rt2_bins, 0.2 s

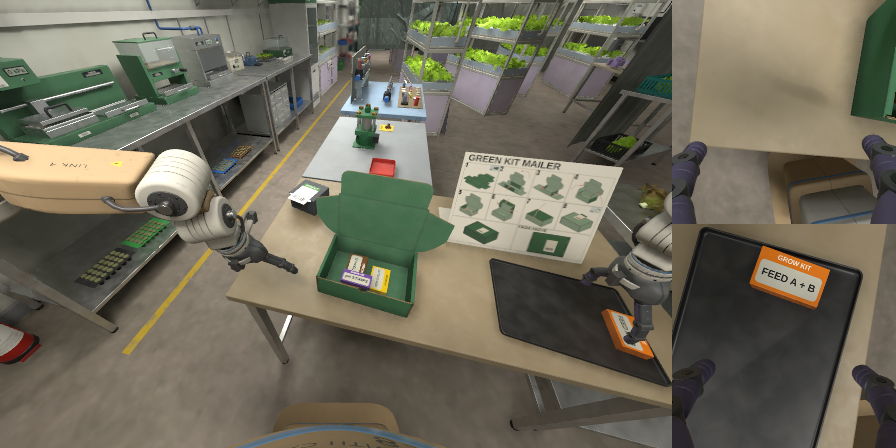R 331 -607 114, -4 -28 -96, -99 12 0, 116, tips 0 -67 146, 0 66 147. L 422 176 129, 27 -11 -96, -9 -99 8, 126, tips 0 74 146, 0 -74 147. Base. Head 0 44. Camera 102 -2 597, 72 0 -70, 0 -100 0

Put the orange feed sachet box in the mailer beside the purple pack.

0 122 93 125 127 128 103 20 128 128 128 128 128 128 128 128 128 128 128 128 0 128 128 128 128 128 128 128 128 128 128 128
